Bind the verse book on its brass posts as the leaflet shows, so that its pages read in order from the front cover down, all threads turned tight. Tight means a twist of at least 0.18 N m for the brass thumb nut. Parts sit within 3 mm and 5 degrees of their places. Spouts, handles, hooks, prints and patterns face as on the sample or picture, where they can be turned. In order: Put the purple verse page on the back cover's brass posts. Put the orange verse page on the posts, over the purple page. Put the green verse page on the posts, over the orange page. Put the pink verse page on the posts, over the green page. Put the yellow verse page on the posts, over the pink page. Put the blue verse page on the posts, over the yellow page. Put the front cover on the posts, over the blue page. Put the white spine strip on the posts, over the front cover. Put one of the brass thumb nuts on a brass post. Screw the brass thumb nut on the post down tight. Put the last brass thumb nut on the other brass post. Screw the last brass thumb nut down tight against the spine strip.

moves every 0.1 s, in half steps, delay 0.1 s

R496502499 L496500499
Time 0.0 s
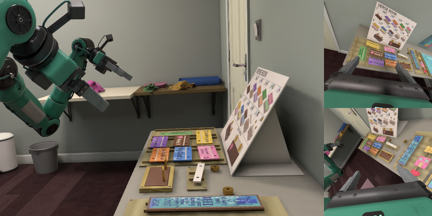C510 R464520407533560573564543436110e398551321 L464526559578557476487478403110e365570581

R494500490 L500502492498498501500
R491500479 L508510479497496503491
R487500459 L522520458493490509500
R482500439 L534530439487484515492
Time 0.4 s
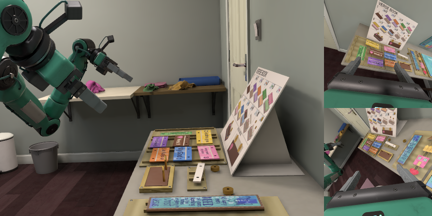C510 R463520403533560572564543436110e395552318 L467528554577559477491475404101e366569582

R482500437 L543538427483478522500
R486500454 L549544422480472526491
R491500474 L549550431477462531500
L545554442473452536493
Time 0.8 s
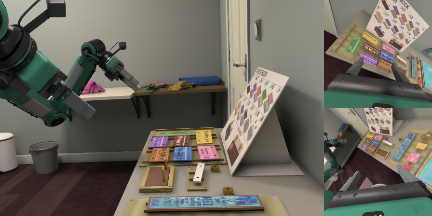C510 R460520393533560573563543436110e390552313 L476536540570569482513463408084e373561587

L534552468473444536500
L520548495475440537495e573398522
L510544515478436535500e565416512
L506540529480436534496e562440501
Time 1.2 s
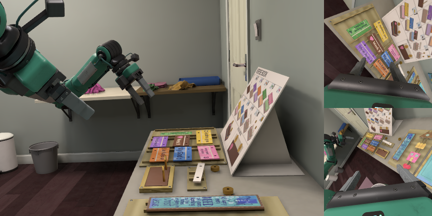C510 R460520392533560572563543436110e389552312 L484547535554584495559458431072e386544593

L506546531484436535500e569478482
L508552523485440537500e580504468
L516556509487448538500e591512457
L521564498488456542500e598522447
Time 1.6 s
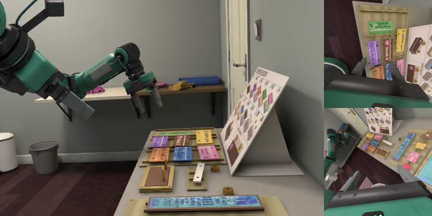C510 R460520392533560572564543436110e389552312 L487557540529596504592473471068e396536592

L520564489488468542500e593530441
L514552485491480533500e580528445
L508532488495490519500e558526456
Le543520466
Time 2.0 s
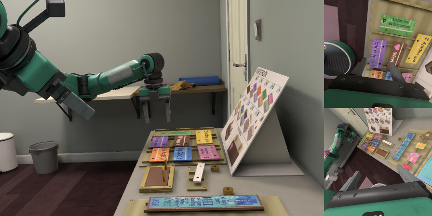C510 R461520392533560572563543436110e389552312 L492569538501600501600499493068e410536585

L494504498499500502500
L496502501
hold
hold
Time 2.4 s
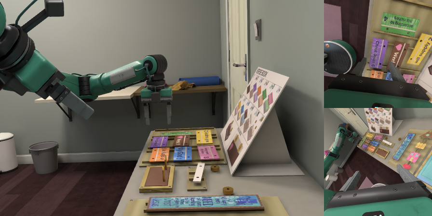C510 R460520392533560572564543436110e389552312 L492570537499600500600501493068e411536585

L496500501
R494500498 L493502502
hold
hold
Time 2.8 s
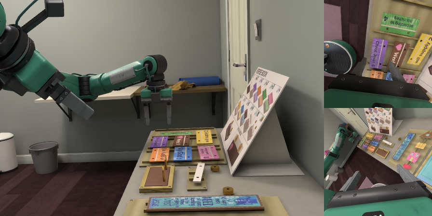C510 R460520392533560572564543436110e389552312 L492570538500600500600501493068e410536585

L496500501
hold
L496502501
L496514501e524510482
L496532501e518506486
L496556501
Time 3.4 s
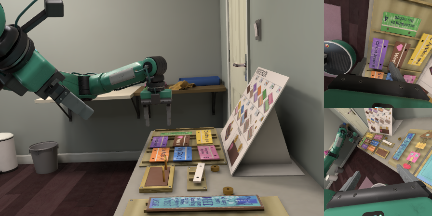C510 R460520392533560573564543436110e389552312 L491573538500600500600500493068e409535586

L496574499499500498500
L496568499
L496546501
L496524499
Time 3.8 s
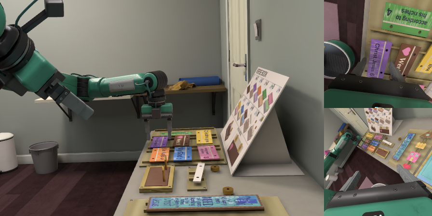C510 R460520392533560572564543436110e389552312 L491586537500600500600500493068e407537586

L496510501
hold
hold
L498500501500500500488
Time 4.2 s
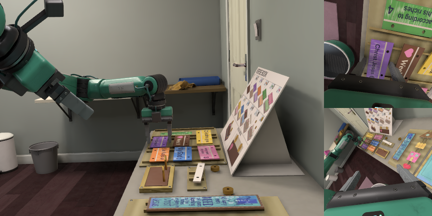C510 R460520392533560573564543436110e389552312 L491588537500600500600500493068e407537586

hold
hold
hold
hold
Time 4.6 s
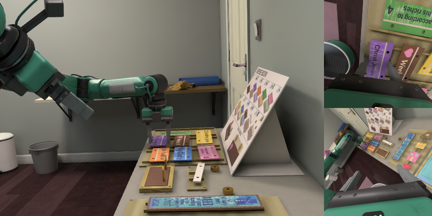C510 R460520392533560572564543436110e389552312 L491588537500600500600500492057e407538586

hold
L496484501
L496464499
L494434492501500496500
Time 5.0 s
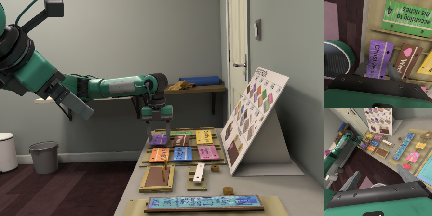C510 R460520392533560572564543436110e389552312 L491585537500600500600500492057e407537586

L491414479503500490500
L487422451503498480500
L481444420504498470500
L478468400503500466500
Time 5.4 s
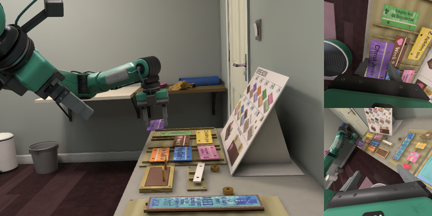C510 R460520392533560572564543436110e389552312 L490570530510599502599490493057e409534587

L477484396498500468500
L478492394494500476500
L478494392493500481500
L477498390493502490500
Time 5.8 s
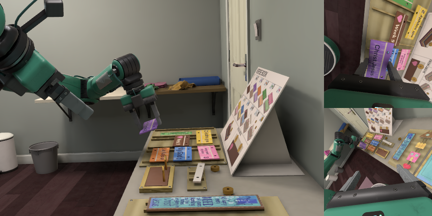C510 R460520392533560572564543436110e389552312 L485566504533595500594468493057e416542579

L475500389492502498500
L476504392492502506500
R496500499 L477506390492502512500e575540396
L477508390496502522500e580510400
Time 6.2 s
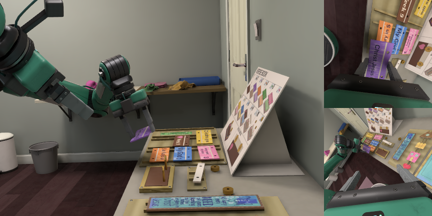C510 R460520392533560572564543436110e389552312 L480566481530595495595470494057e429551563

L476510392499500527500e583478405
L477512396503500532500e581458404
L479514403507500533500e575454405
L483514429508500525500e555460424
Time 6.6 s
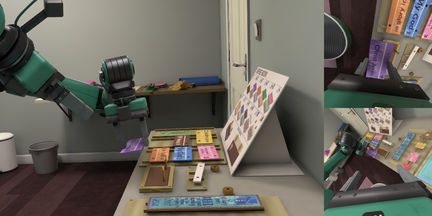C510 R460520392533560573564543436110e389552312 L477568461511599497599489493057e441546549

L489514457504500516500e533472449
L495510482e516486471
L495504496499500502500
hold
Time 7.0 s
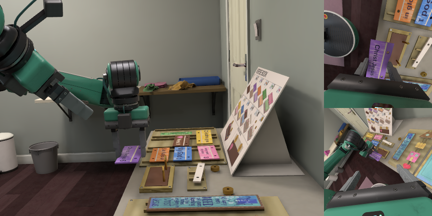C510 R460520392533560573564543436110e389552312 L475571452501600500600499493057e448539540

hold
L498502499
hold
hold
L498500499
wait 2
L513504506e509486490
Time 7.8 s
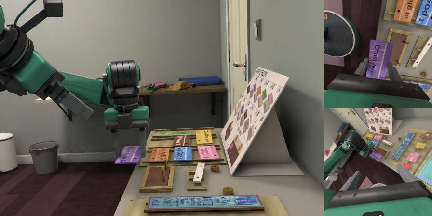C510 R460520392533560573564543436110e388552312 L475571452501600500600499493057e448539540

L534508512e509476496
L558514523e507482496
L573518529499500502500
L561522526
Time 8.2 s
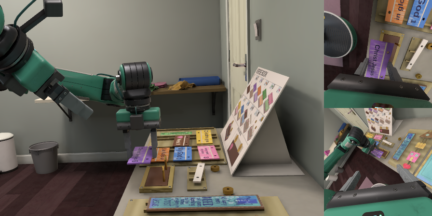C510 R460520392533560573564543436110e389552312 L487574456500600500600500493057e449535542

L539520517
L514514508501502498500
hold
hold
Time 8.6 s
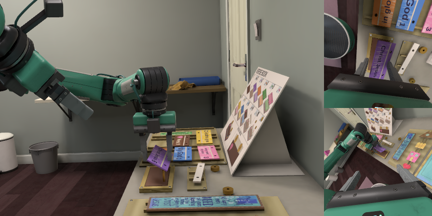C510 R460520392533560573564543436110e389552312 L492576459500600500600500492056e449535542

hold
hold
hold
hold
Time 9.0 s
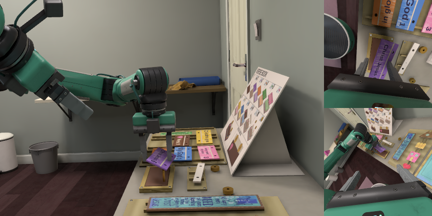C510 R460520392533560573564543436110e389552312 L492576459500600500600500492056e449535542

L496498499
hold
hold
hold
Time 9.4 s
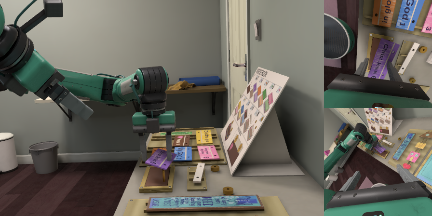C510 R460520392533560573564543436110e389552312 L492576458500600500600500492056e449535542

R502512509499498496493
R507528521500496492473
R514550537500494485500
R521568552498492479460
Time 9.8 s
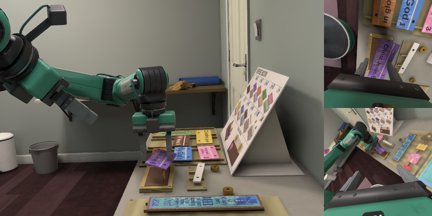C510 R461524395534559573567540437110e388554313 L492576458500600500600500492056e449535542

R524580561496492476460
R526582563496492476460e500560552
R526582563496490476500
R526584563497490474478
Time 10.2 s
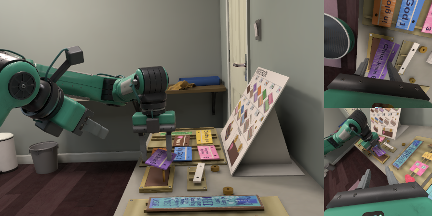C510 R468543410539554574578524442043e386568323 L492576458500600500600500492056e449535542

R526584561497492474500
R524582561494492476486
R526578561496494478500
R528572562497494481494
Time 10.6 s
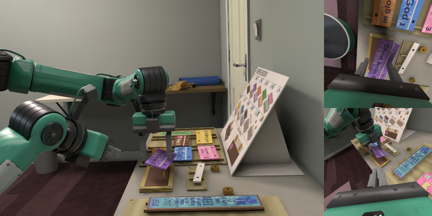C510 R474561423544549575584507446006e384578331 L492576458500600500600500492056e449535542

R531562561498496485500
R531552559498498491500
R524538548499500496500
R516522533
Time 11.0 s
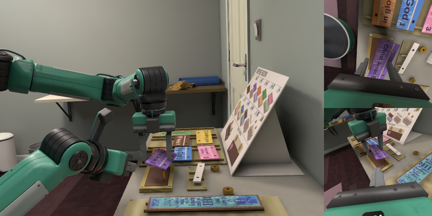C510 R480571434546547576586501448000e385581339 L492576459500600500600500492056e449535542

R506510516
hold
hold
hold
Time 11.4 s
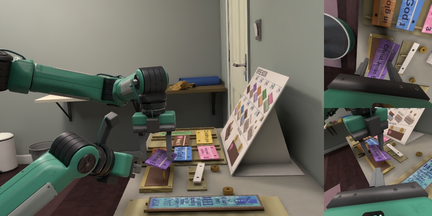C510 R482573437546547576585500448000e386582343 L492576459500600500600500492056e449535542

R504506509
R509512521
R512518530
R514520533
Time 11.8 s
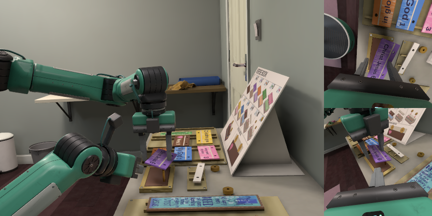C510 R484576441546547576585500448000e388583346 L492576459500600500600500492056e449535542

R512518530
R510514524498500499500
R504510514
L496498499
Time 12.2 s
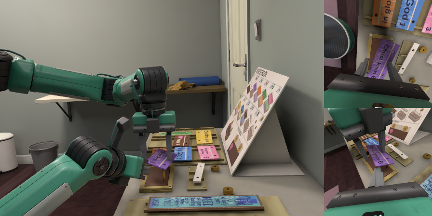C510 R487579446546547575585500448000e390583351 L492576459500600500600500492056e449535542

R496504499 L496496499
R496504499 L498494499
R496506499 L498494499
R498506501 L498492499500500500503
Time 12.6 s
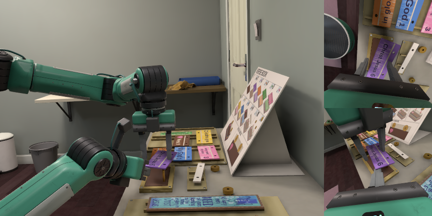C510 R487579446546547575585500448000e390583351 L492575459500600500600500492056e449535542

L498490499500502500500
L502490499500508500509
R496500499 L506494500500516500500
L510496501500520500500
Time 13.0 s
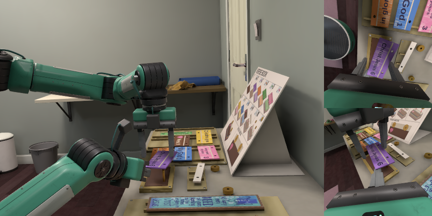C510 R487580446546547575585500448000e390583351 L493573459500600500599500486065e449533542

L508498500500518500500
L504500499498512499500
L501500498498506499500
L498500499500502500503
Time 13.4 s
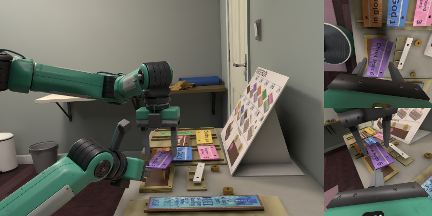C510 R487580446546547575585500448000e390583351 L495573459500600499597500477065e450533542

hold
hold
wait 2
L498506499501502498500
L498512499501506498500
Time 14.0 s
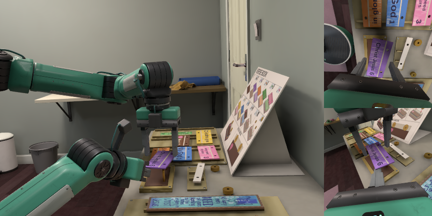C510 R487580446546547575585500448000e390583351 L495573459500600500597500477068e450533542

L498518501
L498518501500502500500
L498512499
hold
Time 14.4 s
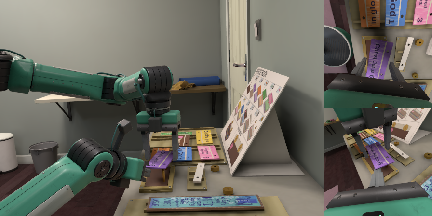C510 R487580446546547575585500448000e390583351 L495576459500600500596500474068e449534542

L497500497
L496500499500500500488
hold
hold
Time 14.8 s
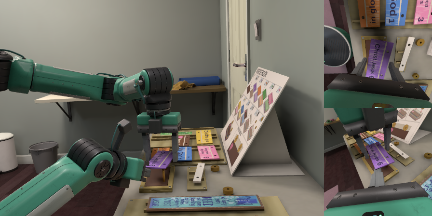C510 R487580446546547575585500448000e390583351 L495577459500600500596500474058e449534542

hold
hold
hold
R489494489 L496492499
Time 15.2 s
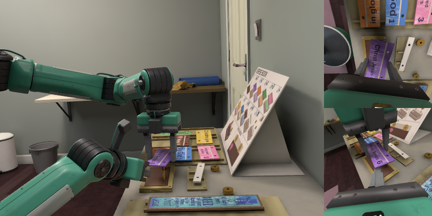C510 R487580446546547575585500448000e390583351 L495577459500600500596500474057e449534542

R480484474 L494486498500496500500
R467472453e490496470 L491488495500488500500
R459462439501500502510 L487496494500480500500
R459452432503500505500 L485500496500478500500
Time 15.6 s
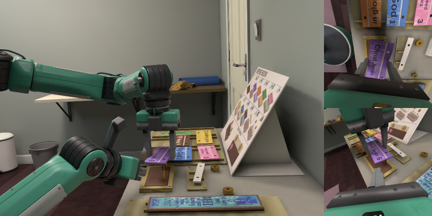C510 R482575439546547575585500448000e386583343 L494575459500600500598500479057e449534542

R461442433502502509527 L484502498500478500500
R463432433502504515500 L488508499500484500500
R465424434503506519519 L492512498
R466420436504506522500 L496508499500498500500
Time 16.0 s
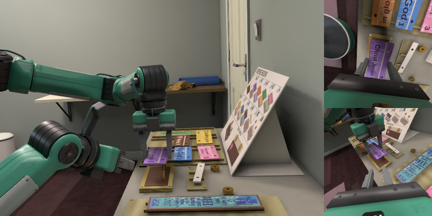C510 R476564426544549575584506446027e384579334 L492576459500600500600500492057e449535542

R468418437504508522519
R468418437504508524500
R470416438504508524519e522454473
R470416438504508524500
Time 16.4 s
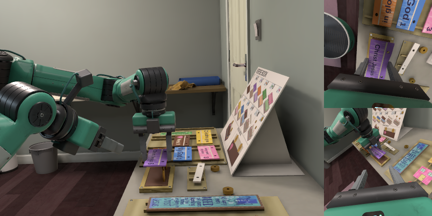C510 R468544411540554574577524441076e386568322 L492576458500600500600500493057e449536542

R469418439504508524518
R469420439502510521500
R471424442503510519507
R477442456502506515500
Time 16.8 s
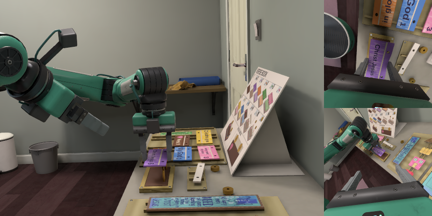C510 R462527397536559573568537437110e388556314 L492577458500600500600500493057e449535542

R485462473501504511500
R493482488
hold
hold
